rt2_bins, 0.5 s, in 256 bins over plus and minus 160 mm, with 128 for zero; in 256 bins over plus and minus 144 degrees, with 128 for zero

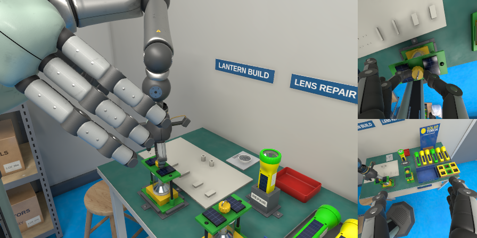R 457 -205 484, 53 43 -73, 60 -80 -3, 126, tips 0 -75 145, 23 74 147, 0 74 147, -23 74 147. L 405 200 151, -2 4 -100, 38 -92 -5, 20, tips 0 20 144, 23 -89 140, 0 -18 146, -23 -79 145. Base. Camera 569 -463 587, -14 90 -41, 99 14 -2

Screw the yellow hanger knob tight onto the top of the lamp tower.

0 128 128 128 128 128 128 0 128 128 128 128 128 128 128 128 128 128 128 128 128 128 128 128 128 93 244 128 128 128 128 128 128 128 128 128 128 128 128 128 128 128
